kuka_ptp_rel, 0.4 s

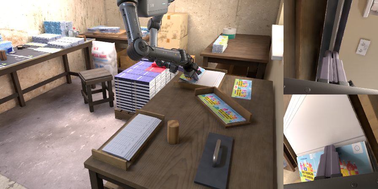R joints 27 24 -76 93 -30 -27 -55, 339 90 52, 14 63 -77, -16 -75 -64, 0. L joints -40 15 -42 90 59 23 -67, 216 192 57, 96 15 -22, 22 4 98, 1. Torso joints 548. Base. Camera 904 -1268 619, -55 72 -43, 80 60 -3

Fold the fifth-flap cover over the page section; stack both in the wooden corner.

R: PTP_REL {A1 1.55, A2 0.34, A3 1.64, A4 3.66, A5 -3.94, A6 -2.26, A7 3.72}
L: PTP_REL {A1 0.16, A2 0.08, A3 0.09, A4 0.00, A5 -0.08, A6 -0.10, A7 0.02}
L: GRIP(0.0)
